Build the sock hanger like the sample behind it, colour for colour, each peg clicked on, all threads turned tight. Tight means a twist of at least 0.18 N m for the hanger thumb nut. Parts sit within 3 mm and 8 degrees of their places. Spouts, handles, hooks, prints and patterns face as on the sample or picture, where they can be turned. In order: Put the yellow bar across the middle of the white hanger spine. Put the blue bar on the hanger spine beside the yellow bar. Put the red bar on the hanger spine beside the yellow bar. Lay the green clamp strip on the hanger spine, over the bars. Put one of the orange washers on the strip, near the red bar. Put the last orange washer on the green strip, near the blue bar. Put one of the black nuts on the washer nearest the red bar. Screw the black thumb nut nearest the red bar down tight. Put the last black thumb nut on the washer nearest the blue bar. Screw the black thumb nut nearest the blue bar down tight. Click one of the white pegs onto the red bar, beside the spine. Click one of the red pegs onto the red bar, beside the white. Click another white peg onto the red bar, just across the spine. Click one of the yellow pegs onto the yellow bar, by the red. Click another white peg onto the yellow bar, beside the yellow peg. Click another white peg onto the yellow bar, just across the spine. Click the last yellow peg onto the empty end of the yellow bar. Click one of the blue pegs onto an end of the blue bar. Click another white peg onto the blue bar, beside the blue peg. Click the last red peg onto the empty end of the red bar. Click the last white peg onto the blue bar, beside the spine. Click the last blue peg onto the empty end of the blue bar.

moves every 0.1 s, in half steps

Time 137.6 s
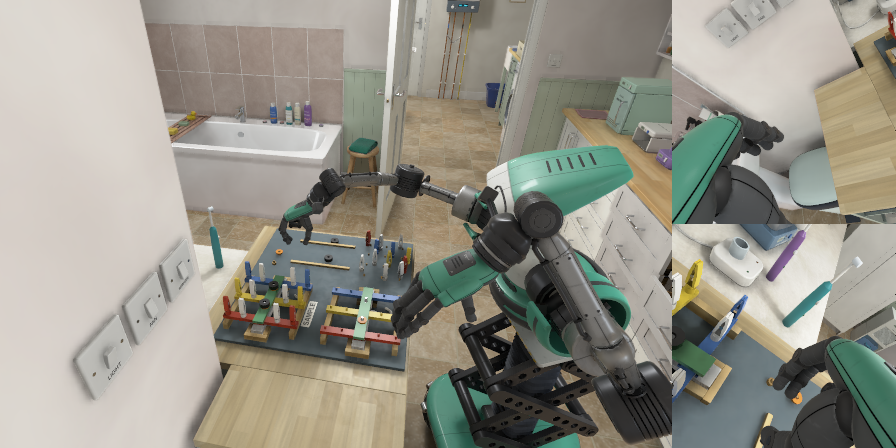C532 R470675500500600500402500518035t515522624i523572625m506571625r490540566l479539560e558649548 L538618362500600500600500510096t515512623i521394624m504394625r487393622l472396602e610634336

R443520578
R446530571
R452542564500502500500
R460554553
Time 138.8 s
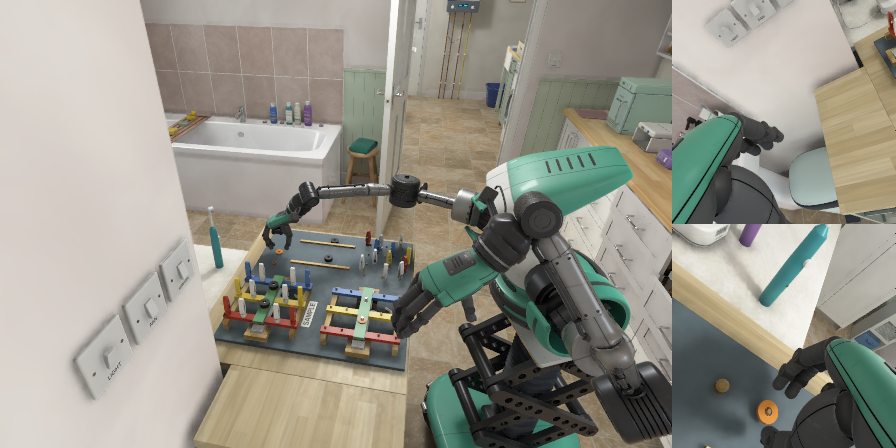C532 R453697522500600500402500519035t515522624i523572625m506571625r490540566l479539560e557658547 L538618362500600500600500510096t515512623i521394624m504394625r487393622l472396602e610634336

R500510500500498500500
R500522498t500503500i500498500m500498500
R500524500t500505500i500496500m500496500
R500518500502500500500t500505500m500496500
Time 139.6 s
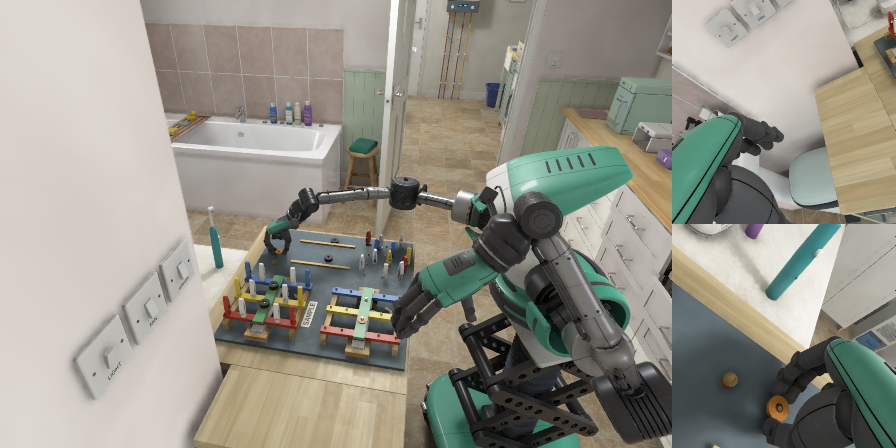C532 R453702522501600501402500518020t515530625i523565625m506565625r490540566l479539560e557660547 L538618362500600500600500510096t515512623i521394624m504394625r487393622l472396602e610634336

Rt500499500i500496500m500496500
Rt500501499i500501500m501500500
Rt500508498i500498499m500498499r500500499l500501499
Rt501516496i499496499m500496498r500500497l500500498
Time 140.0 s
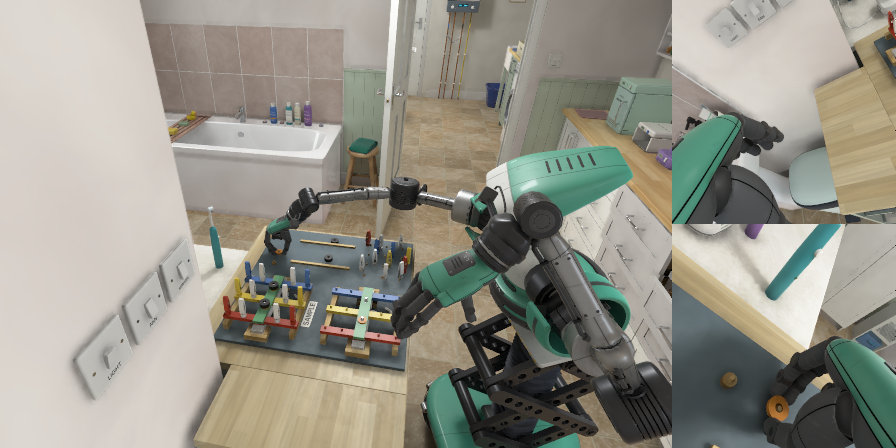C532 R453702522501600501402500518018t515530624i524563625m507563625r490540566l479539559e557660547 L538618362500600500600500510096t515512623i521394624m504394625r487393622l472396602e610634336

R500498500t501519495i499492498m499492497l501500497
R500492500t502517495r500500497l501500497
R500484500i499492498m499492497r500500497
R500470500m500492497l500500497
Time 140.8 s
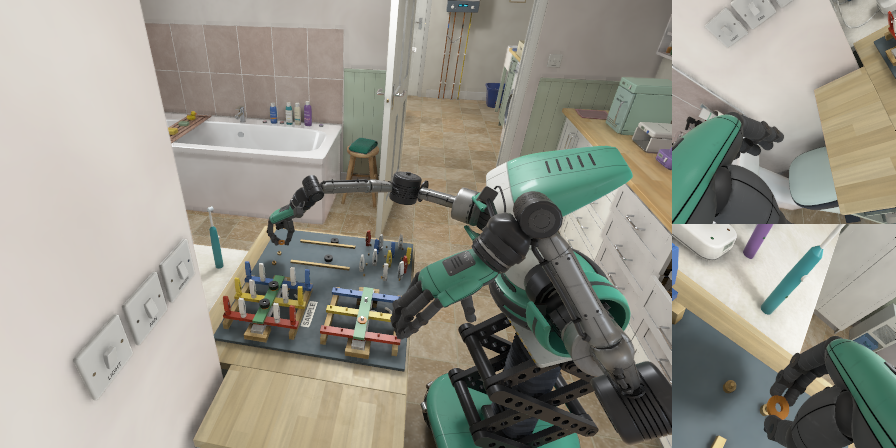C532 R458688517500600501402500518016t516532624i523563625m506562625r490540559l479540553e558656548 L538618362500600500600500510096t515512623i521394624m504394625r487393622l472396602e610634336

R566468436e516482523
R573484428t501517495r500501499l500501499e513490519
R575494428e510496516
R575500428e504498507
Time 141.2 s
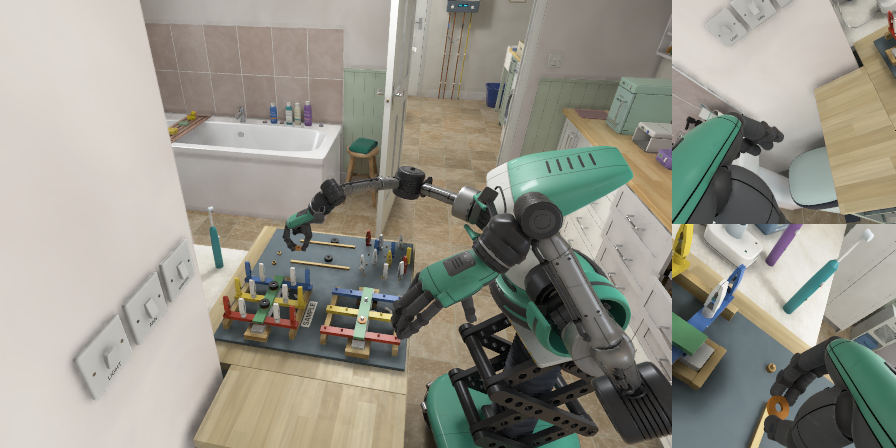C532 R474685502500600501402499519016t516532625i523563625m506562625r490541557l478541552e561653553 L538618362500600500600500510096t515512623i521394624m504394625r487393622l472396602e610634336

R574502426r500501499l500501499e503500503
R574500426e500498498
R576500425e493496489
R574500426r500501499e490494484
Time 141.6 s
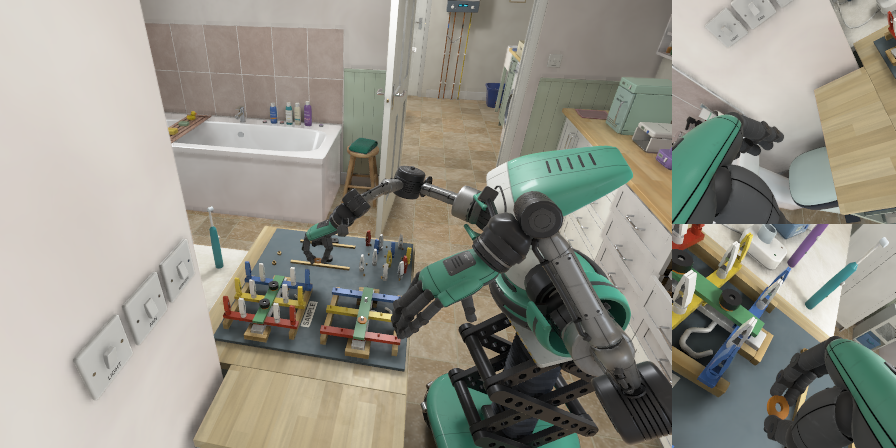C532 R489685486500600501402499519016t516532625i523563625m506562625r490541557l478542551e561653552 L538618362500600500600500510096t515512623i521394624m504394625r487393622l472396602e610634336

R574500424e486494477
R574500426e485492475
R574500426
R575500428t500517495i499492498r499501500
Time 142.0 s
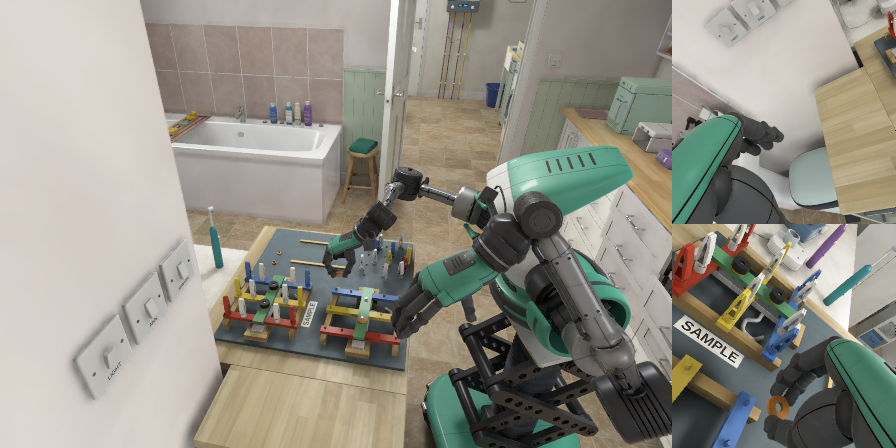C532 R505685470500600501402500519016t516532625i523563625m506562625r490542556l478542551e557651547 L538618362500600500600500510096t515512623i521394624m504394625r487393622l472396602e610634336

R573502428
R569502431
R561506439e482492455
R543514456
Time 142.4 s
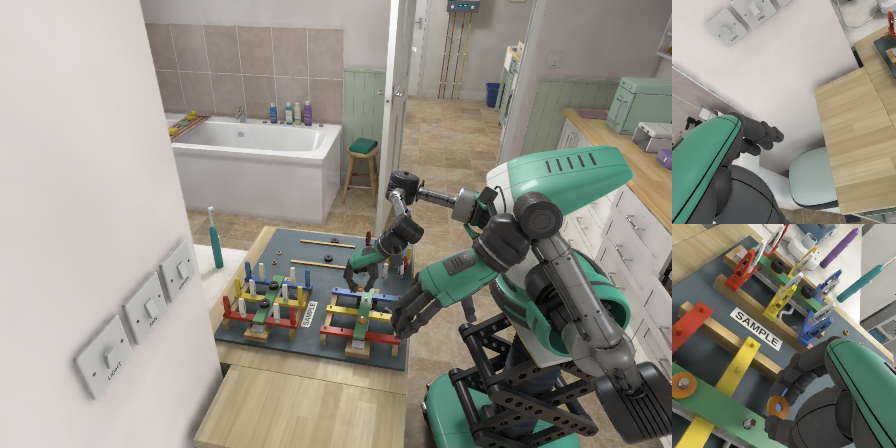C532 R518686458500600501402500519016t515532625i523563625m506563625r489543556l478542551e553650537 L538618362500600500600500510096t515512623i521394624m504394625r487393622l472396602e610634336

R525520475
R510514491
R502506500
R500500500
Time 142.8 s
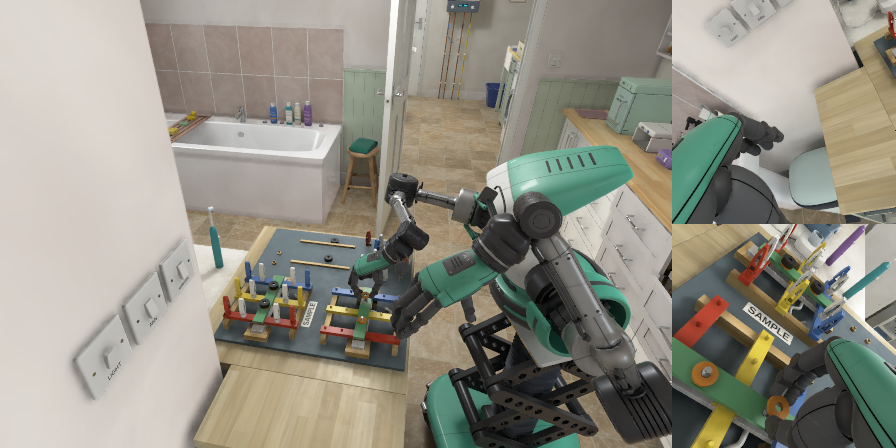C532 R521689455500600501402500519016t515532625i523563625m506563625r489543556l478542551e552651535 L538618362500600500600500510096t515512623i521394624m504394625r487393622l472396602e610634336

hold
hold
hold
R502500501498500500500
R504502501496500499500
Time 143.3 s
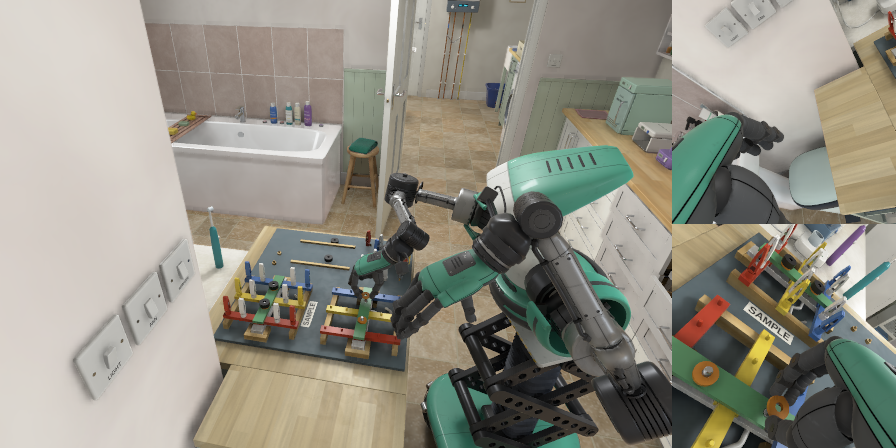C532 R521689454500600501402500518016t515532625i523563625m506563625r489543556l478542551e552651535 L538618362500600500600500510096t515512623i521394624m504394625r487393622l472396602e610634336

R504502499496500499500
R502502500
R500504500
R500508500
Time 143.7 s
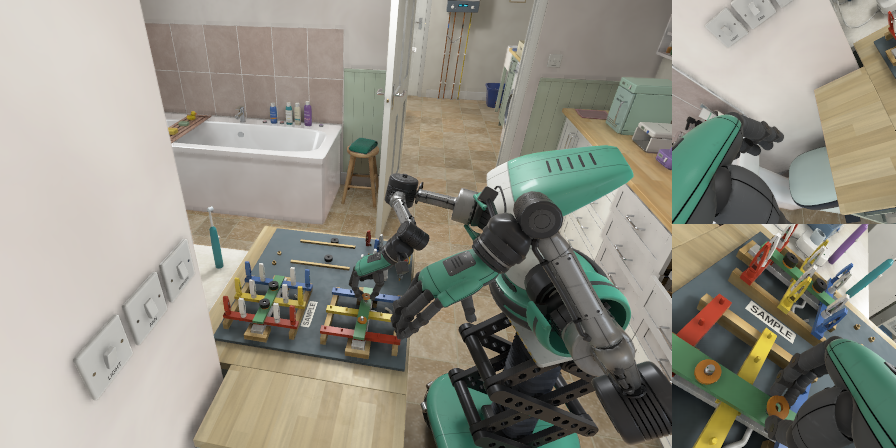C532 R522690454501600499402501518016t515532625i523563625m506563625r489543556l478542551e552652536 L538618362500600500600500510096t515512623i521394624m504394625r487393622l472396602e610634336

R500510500
R500510500
R500510500
R502510500
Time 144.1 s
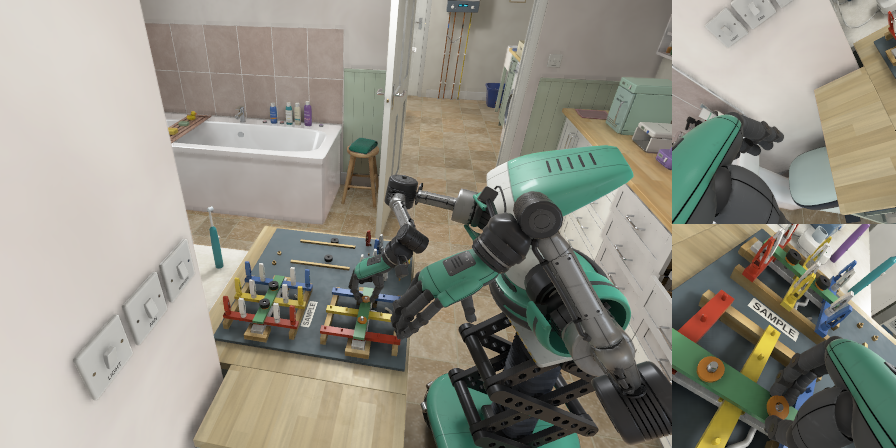C532 R522692454501600499402501518016t515532625i523563625m506563625r489543556l478542551e552653536 L538618362500600500600500510096t515512623i521394624m504394625r487393622l472396602e610634336

R502508501
R502508501
R500498500
R500498500
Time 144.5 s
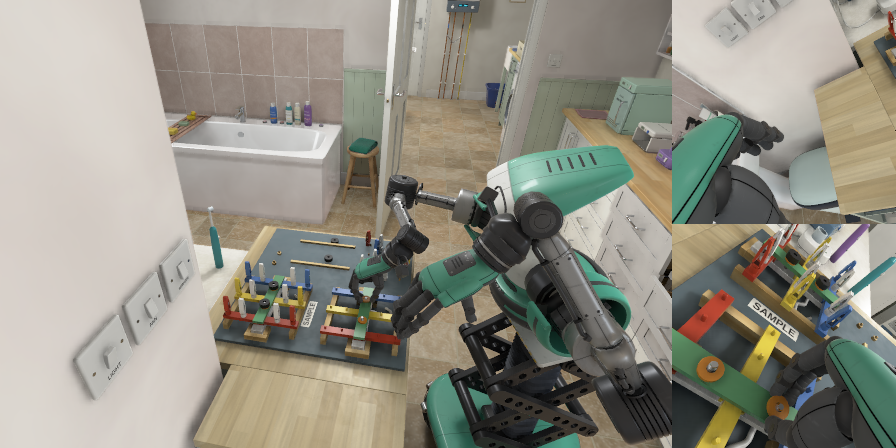C532 R522692454501600499402501518016t515532625i523563625m506563625r489543556l478542551e552653536 L538618362500600500600500510096t515512623i521394624m504394625r487393622l472396602e610634336

hold
hold
hold
hold
Rt501509497i500496498m500496498
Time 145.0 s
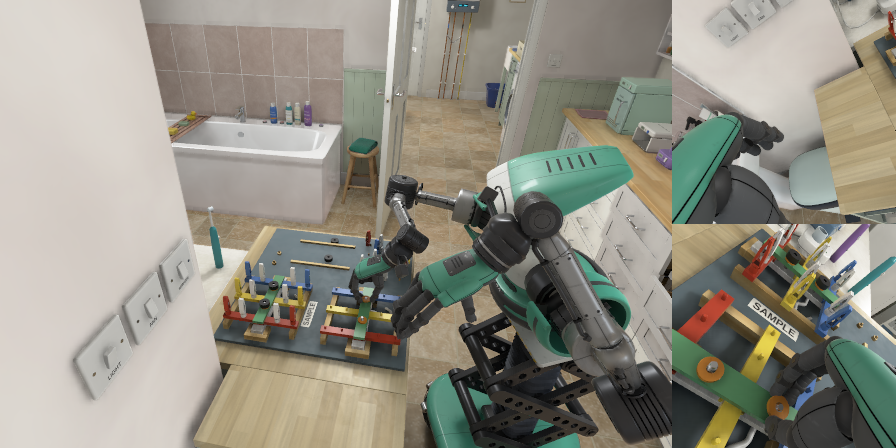C532 R522692454501600499402501518016t515532625i523563625m506563625r489543556l478542551e552653536 L538618362500600500600500510096t515512623i521394624m504394625r487393622l472396602e610634336

Rt500501500i500499500m500499500
Rt500499500i500501500m500501500
Rt500499500i499502500m500502500
Rt500499500i500503500m500503500
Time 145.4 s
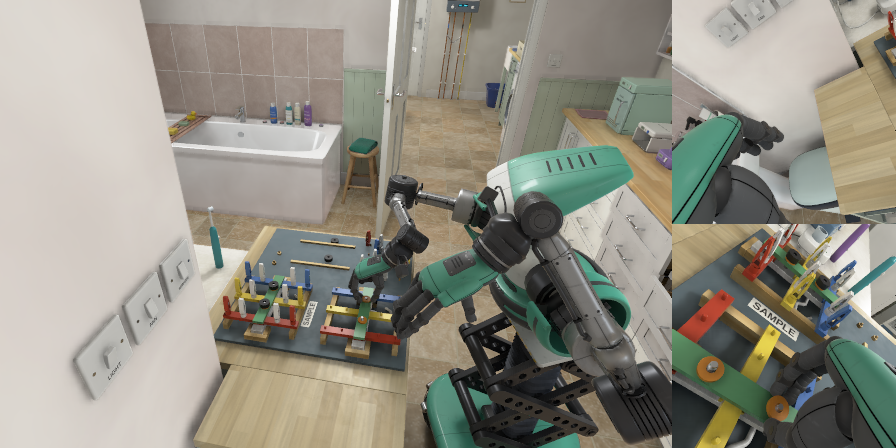C532 R522692454501600499402501518020t515529625i523565625m506564625r489543556l478542551e552653536 L538618362500600500600500510096t515512623i521394624m504394625r487393622l472396602e610634336

Rt500498499i500503500m500503500
Rt500492499i500507500m500508500r500499502l500499501
Rr500500504l500499503
Ri500504500m500504500r500499504
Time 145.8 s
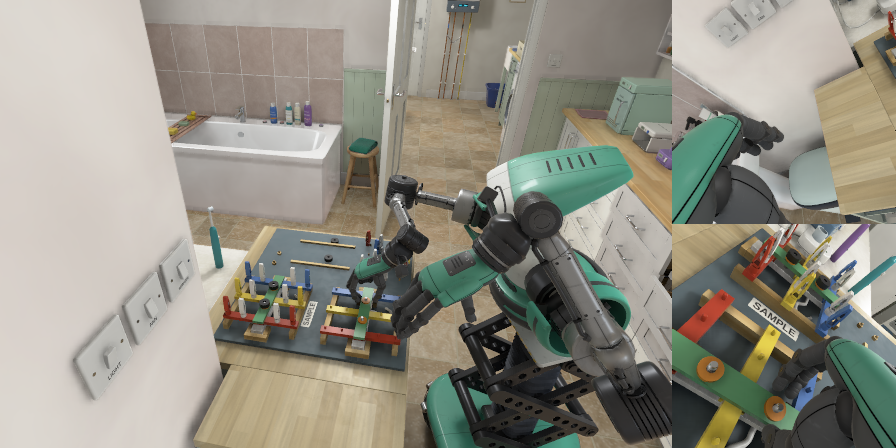C532 R522692454501600499402501518034t515523624i523571625m506572625r490542559l478541553e552653536 L538618362500600500600500510096t515512623i521394624m504394625r487393622l472396602e610634336

Rr500498507l501498506
R499494504500498500500t500498500i500502500m500501500l501499503
R495480514500496500500l500500503
R486472534500490500500r500500502l501500502
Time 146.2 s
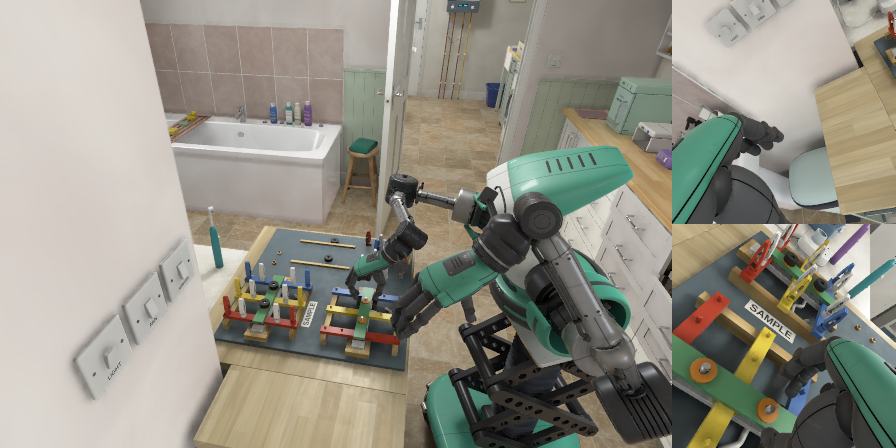C532 R521690456501600499401501516037t515521624i523573625m506573625r490540565l478540557e553653537 L538618362500600500600500510096t515512623i521394624m504394625r487393622l472396602e610634336

R474478562500480500500
R465488583500472500500l501500501
R459496593500470500500l500500501
R458500595500468500500e564512591
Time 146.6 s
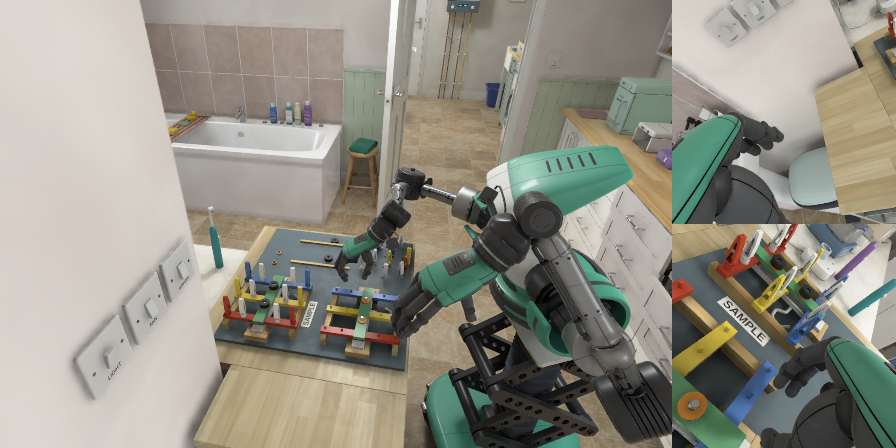C532 R513688474501600499400501496038t515520624i523574625m506573625r490540566l479539559e561655554 L538618362500600500600500510096t515512623i521394624m504394625r487393622l472396602e610634336

R458500597500468500500e565512578
R458498597500468502500e564510566
R458500597500468502500
R458500595500468502500
